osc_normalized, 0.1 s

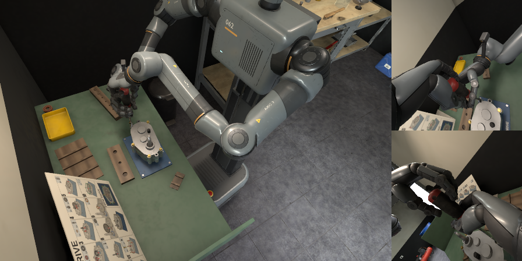R 465 -176 1084, -19 98 0, 98 19 0, 4, tips 17 37 123, 24 58 124, 6 57 124, -14 58 121. L 470 -198 1139, -1 0 -100, -57 82 1, 42, tips 17 -18 124, 26 -76 125, 6 -76 124, -13 -40 66. Base. Camera 698 392 1807, -42 -39 -82, -77 63 10

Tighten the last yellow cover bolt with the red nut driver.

[0.000, 0.000, 0.000, 0.000, 0.000, 0.000, 0.91, 0.000, 0.000, 0.000, 0.000, 0.000, 0.000, 0.000, 0.000, 0.000, 0.000, 0.000, 0.000, 0.002, 0.000, 0.000, -0.004, 0.002, 0.204, 0.14, 0.000, 0.000, 0.000, 0.000, 0.000, 0.000, 0.000, 0.000, 0.000, 0.000, 0.000, 0.000, 0.000, 0.000, 0.000]
